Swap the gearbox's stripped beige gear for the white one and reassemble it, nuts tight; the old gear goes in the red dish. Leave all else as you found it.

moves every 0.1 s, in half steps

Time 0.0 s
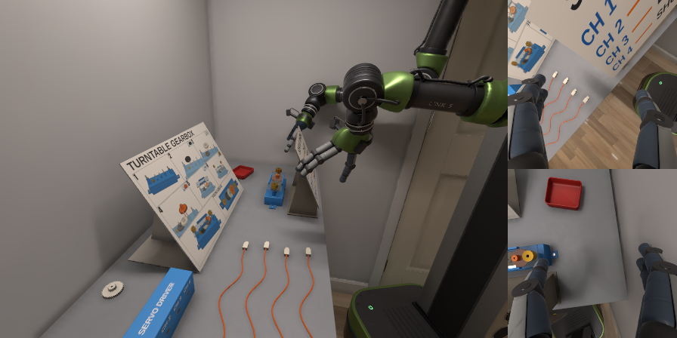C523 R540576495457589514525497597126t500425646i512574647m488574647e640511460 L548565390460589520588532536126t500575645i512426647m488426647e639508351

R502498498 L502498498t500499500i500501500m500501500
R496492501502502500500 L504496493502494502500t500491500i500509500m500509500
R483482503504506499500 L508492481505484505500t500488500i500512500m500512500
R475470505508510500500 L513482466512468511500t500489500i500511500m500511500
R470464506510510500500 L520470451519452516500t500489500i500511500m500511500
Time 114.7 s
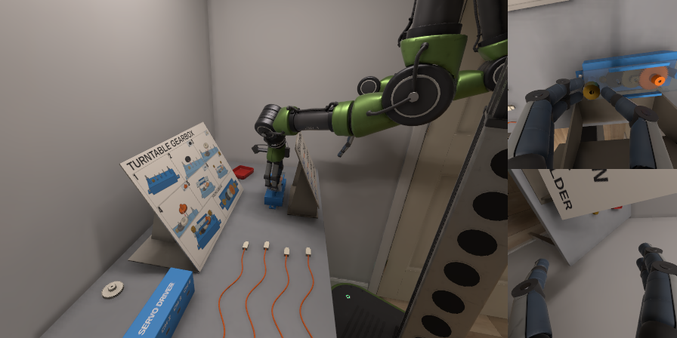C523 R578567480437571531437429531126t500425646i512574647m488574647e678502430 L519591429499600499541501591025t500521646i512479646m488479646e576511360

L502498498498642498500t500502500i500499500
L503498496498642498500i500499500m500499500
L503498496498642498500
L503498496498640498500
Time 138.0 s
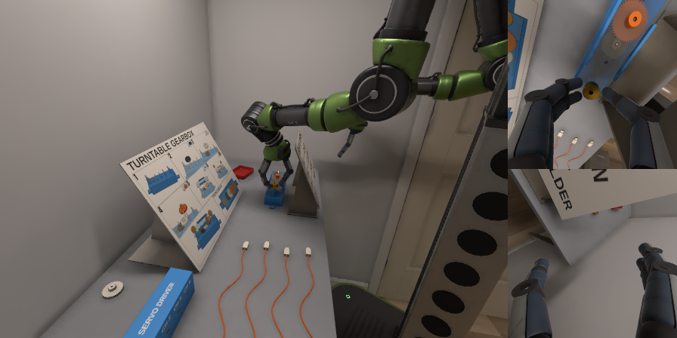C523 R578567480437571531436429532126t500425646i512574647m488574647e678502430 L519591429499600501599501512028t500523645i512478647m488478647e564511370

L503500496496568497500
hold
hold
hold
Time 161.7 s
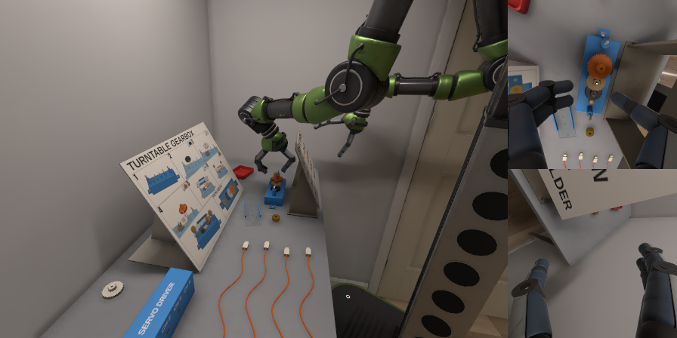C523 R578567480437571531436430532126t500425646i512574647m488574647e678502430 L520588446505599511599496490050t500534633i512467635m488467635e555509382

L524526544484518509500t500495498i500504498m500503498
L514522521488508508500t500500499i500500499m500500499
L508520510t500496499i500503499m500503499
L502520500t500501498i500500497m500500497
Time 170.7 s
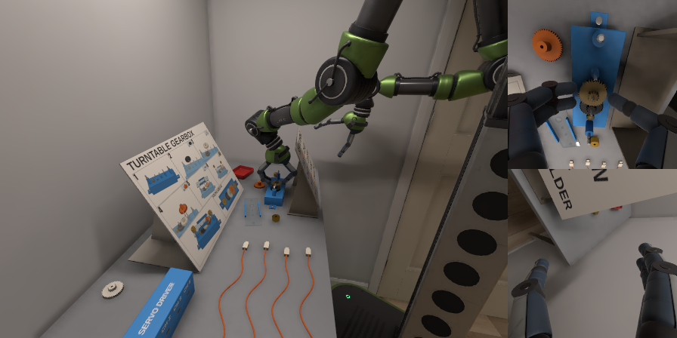C523 R578567480437571531437429532126t500425646i512574647m488574647e678502430 L522601446500600500598500480039t500529629i512472630m488472630e552507388

Lt500495500i500505500m500505500
Lt500495500i500505500m500505500
Lt500495500i500505500m500505500
Lt500495500i500505500m500505500
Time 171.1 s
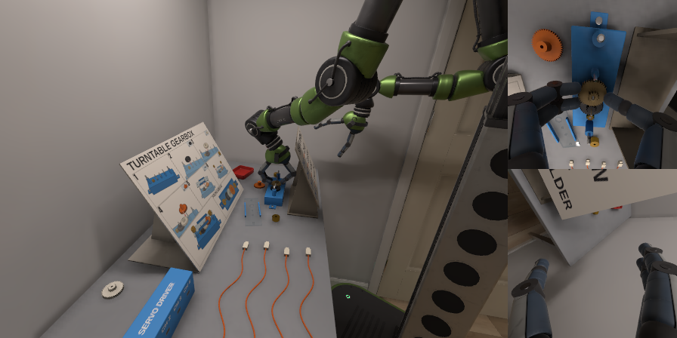C523 R578567480437571531437429532126t500425646i512574647m488574647e678502430 L522601446500600500598500480029t500523629i512477630m488477630e552507388

Lt500495500i500505500m500505500
Lt500495500i500499500m500500501
Lt500498499i500502499m500502499
Lt500494497i500505498m500504498
Lt500491494i500508496m500508496
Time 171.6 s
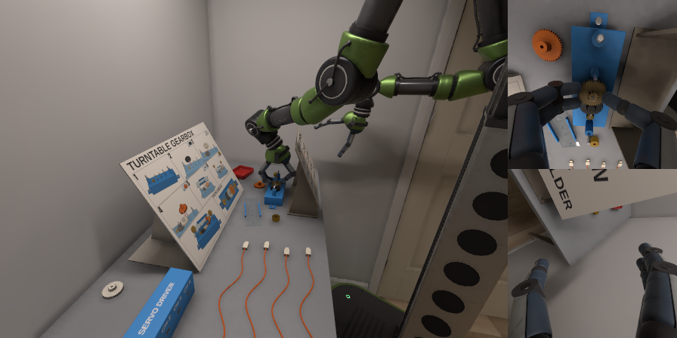C523 R578567480437571531437429532126t500425646i512574647m488574647e678502430 L522600446500600500598500480026t500521630i512478631m488478631e552507388

hold
L500498498t500490495i500508497
L500490498
L502482498
L502476498
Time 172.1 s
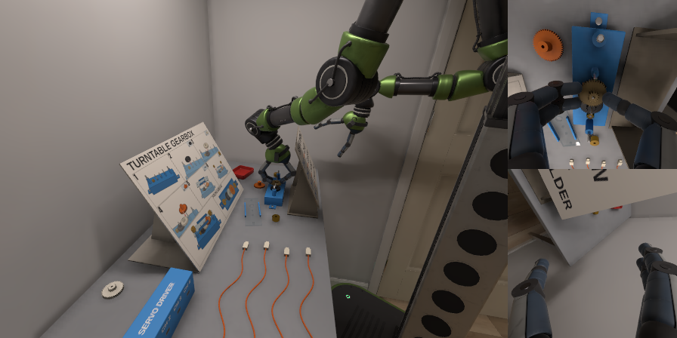C523 R578567480437571531437429532126t500425646i512574647m488574647e678502430 L522599446500600500598500480026t500522629i512479631m488479631e552507387

L500474498
L500472498
L500470500
L497468505501496504500
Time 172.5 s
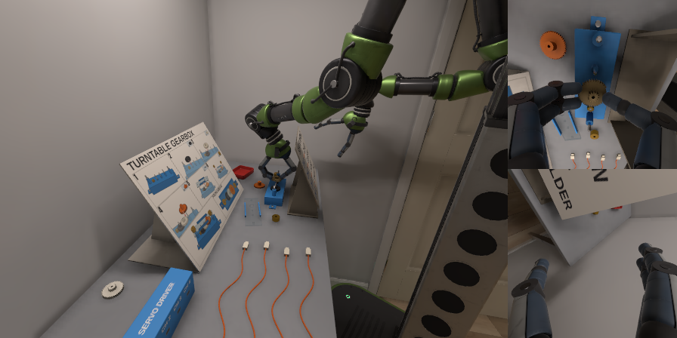C523 R578567480437571531437429532126t500425646i512574647m488574647e678502430 L522595446500600500598500480026t500521629i512479631m488479631e554508385

L492466511502492509500
L481466523507482518500
L470468537513472525500
L456472556522460533500
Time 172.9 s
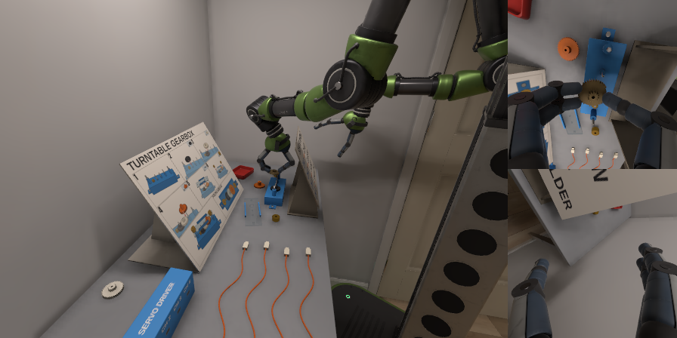C523 R578567480437571531437429532126t500425646i512574647m488574647e678502430 L519589450491600503599509489026t500521629i512479631m488479631e556509383

L445474571531452539500
L439480582537448538500
L434486587544446535500
L433492593551448531500
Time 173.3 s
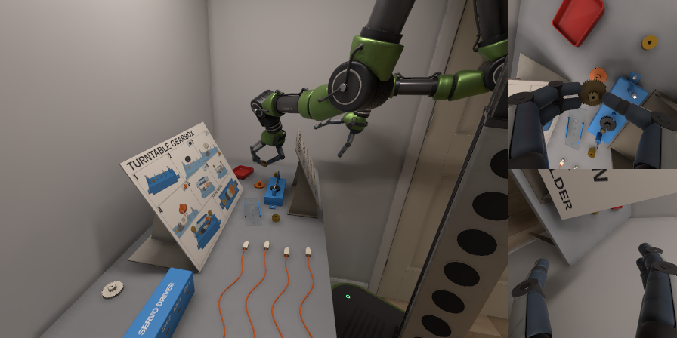C523 R578567480437571531437429532126t500425646i512574647m488574647e678502430 L510586461471595514595527516026t500521629i512479631m488479631e558509382

L430498594556448527500
L430504596559450522500
L433510593560450516500
L441516582555456509500
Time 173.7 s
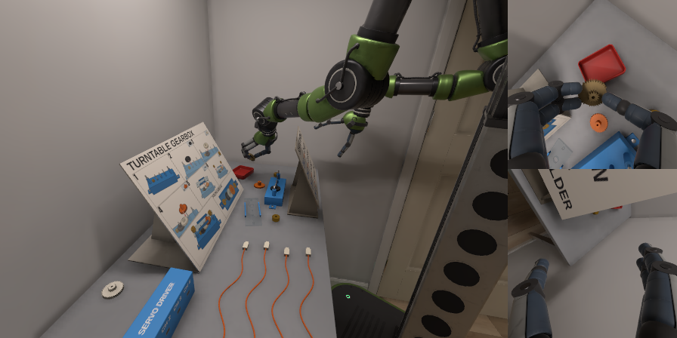C523 R578567480437571531437429532126t500425646i512574647m488574647e678502430 L496586480449580531578528556026t500521629i512479631m488479631e556508385

L450518567548460506500
L464516548534470503500
L478512530522478500500
L489506514512488500500
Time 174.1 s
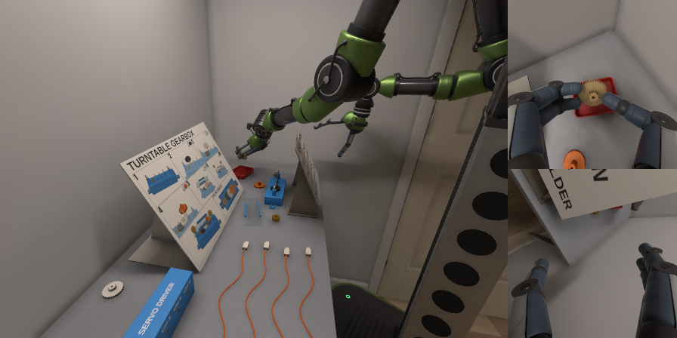C523 R578567480437571531436430532126t500425646i512574647m488574647e679502430 L489589491441572537564514576025t500521629i512479631m488479631e552506392

hold
hold
hold
hold
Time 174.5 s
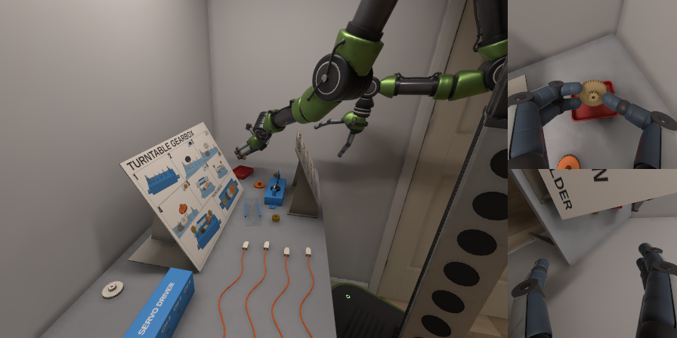C523 R578567480437571531437429532126t500425646i512574647m488574647e679502430 L488589491440571537562512577025t500521629i512479631m488479631e551505393

R500500498 L500500498
R500510498e500510500 L500510498e500510500
R500524498e500526500 L500524498e500526500
R500538498e500542500 L502538498e500540500
R500540498e500544500 L502540498e500544500
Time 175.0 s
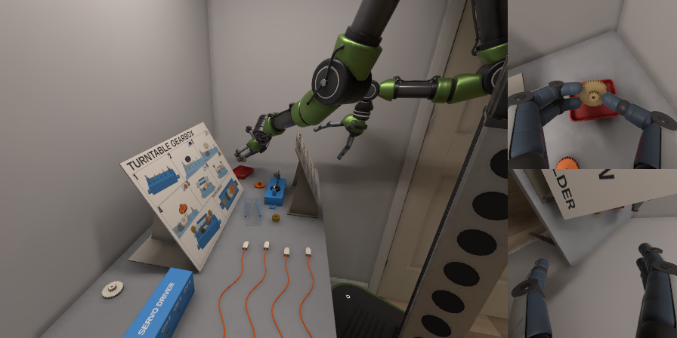C523 R578569480437571531437429532126t500425646i512574647m488574647e678506430 L488592491440571537562512577025t500521629i512479631m488479631e551509393

R500530498e500534500 L502530498e500534500
hold
L500504498
hold
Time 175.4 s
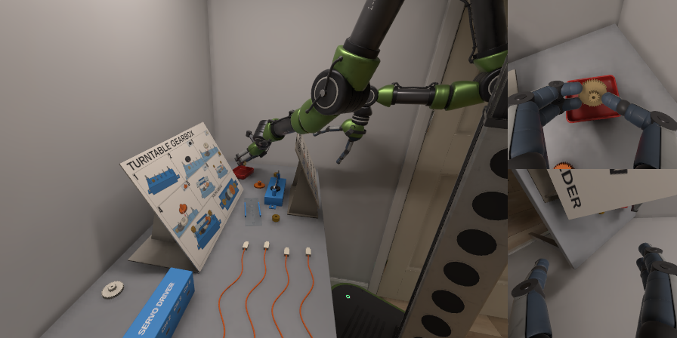C523 R578574480437571531437429532126t500425646i512574647m488574647e679510430 L488597491440571537562512577025t500521629i512479631m488479631e551513393

hold
hold
L500504498495500493500
L501512496491500484500
